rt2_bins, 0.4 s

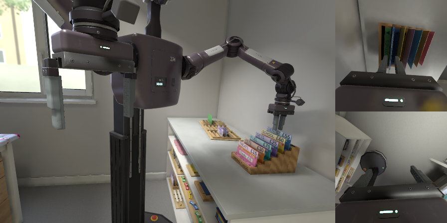R 319 -383 1134, 0 0 -100, 0 -100 0, 110. L 499 474 980, 0 0 -100, -66 -75 0, 20. Base. Camera 582 -519 1198, -63 76 -19, 76 64 4

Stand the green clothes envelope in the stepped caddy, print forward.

0 128 128 128 128 128 128 0 115 138 138 128 128 128 209 128 128 128
